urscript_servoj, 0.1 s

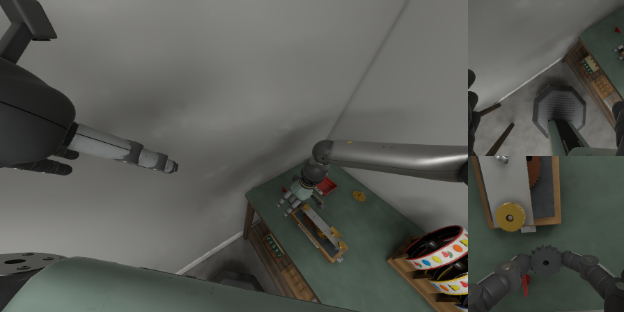R joints 92 38 -118 103 -64 -4 24, 491 -212 99, 0 -1 -100, -63 78 -1, 27, tips 0 -23 145, 23 84 142, 0 22 147, -23 82 143. L joints 23 132 65 144 -66 67 -82, 244 195 593, 42 0 -91, 1 -100 0, 126, tips 0 76 145, 23 -74 147, 0 -74 147, -23 -74 147. Torso joints 847. Base. Camera 132 13 752, 66 10 -74, 15 -99 0
servoj([1.6069, 0.6598, -2.0581, 1.7928, -1.1179, -0.0767, 0.4265]) # right
rq_move(200) # right
set_thumb([0.000, -0.023, 0.145]) # right
set_index([0.023, 0.084, 0.142]) # right
set_middle([0.000, 0.022, 0.147]) # right
set_ring([-0.023, 0.082, 0.143]) # right
servoj([0.3951, 2.3112, 1.1280, 2.5099, -1.1541, 1.1730, -1.4317]) # left
rq_move(0) # left
set_thumb([0.000, 0.076, 0.145]) # left
set_index([0.023, -0.074, 0.147]) # left
set_middle([0.000, -0.074, 0.147]) # left
set_ring([-0.023, -0.074, 0.147]) # left
set_torso([0.847])
set_base([0.000, 0.000, 0.0000])

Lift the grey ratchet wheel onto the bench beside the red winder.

servoj([1.5350, 0.5642, -2.0545, 1.6734, -1.0768, -0.0886, 0.4135]) # right
rq_move(229) # right
set_thumb([0.000, -0.016, 0.142]) # right
set_index([0.023, 0.079, 0.144]) # right
set_middle([0.000, 0.007, 0.142]) # right
set_ring([-0.023, 0.080, 0.144]) # right
servoj([0.3966, 2.3103, 1.1299, 2.5103, -1.1532, 1.1753, -1.4297]) # left
set_base([0.000, 0.000, -0.0002])
